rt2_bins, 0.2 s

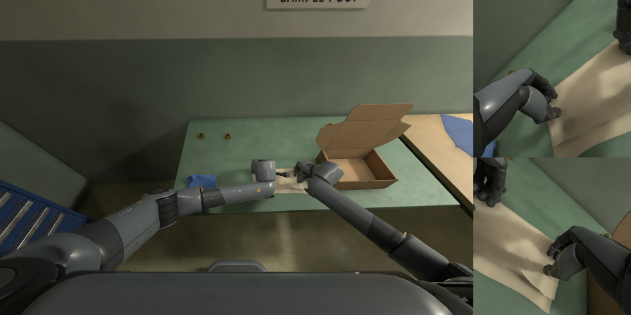R 520 -300 20, -2 1 -100, 100 3 -2, 20, tips 17 29 124, 25 65 125, 6 65 124, -14 65 121. L 534 -115 19, -3 0 -100, -100 -2 3, 20, tips 17 -29 124, 25 -65 125, 6 -65 125, -14 -65 121. Base. Head 0 52. Camera 126 0 685, 61 0 -79, 0 -100 0

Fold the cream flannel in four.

0 125 128 128 128 128 128 183 128 126 128 129 130 128 128 130 128 127 130 128 125 128 128 128 127 128 179 128 130 128 129 126 128 128 125 128 127 126 128 128 128 128 128 128
